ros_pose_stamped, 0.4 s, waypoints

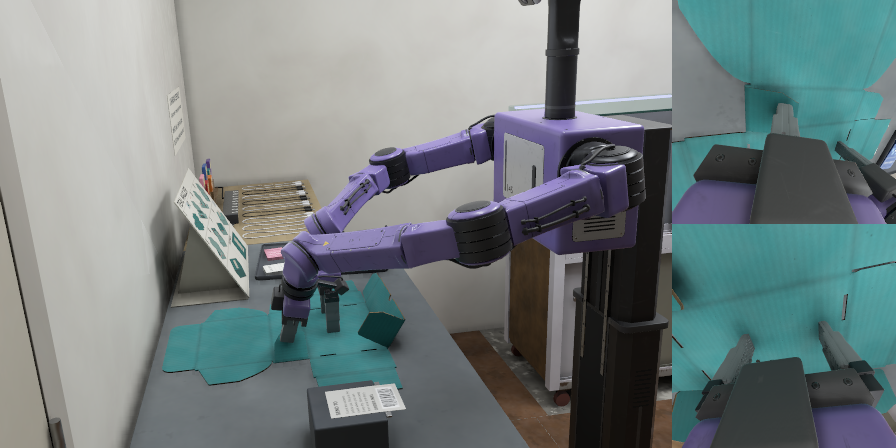R 553 -44 15, 0 0 -100, -1 -100 0, 94. L 655 67 36, 21 -34 -92, -9 -94 33, 0. Base. Camera 701 1282 624, -12 -95 -28, -99 15 -6
right_pose: {position: {x: 0.5529, y: -0.0443, z: 0.0149}, orientation: {x: -1.000, y: 0.005, z: -0.001, w: 0.000}}
right_gripper: {position: 0.0939}
left_pose: {position: {x: 0.6551, y: 0.0670, z: 0.0364}, orientation: {x: 0.979, y: -0.026, z: 0.110, w: 0.171}}
left_gripper: {position: 0.0000}
base: {forward: 0.0000, left: 0.0000, turn_left: 0.000}

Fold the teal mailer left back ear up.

right_pose: {position: {x: 0.5526, y: -0.0443, z: 0.0070}, orientation: {x: -1.000, y: 0.001, z: -0.002, w: 0.000}}
right_gripper: {position: 0.0940}
left_pose: {position: {x: 0.6558, y: 0.0602, z: 0.0196}, orientation: {x: 0.979, y: -0.026, z: 0.110, w: 0.172}}
base: {forward: 0.0008, left: 0.0000, turn_left: 0.000}
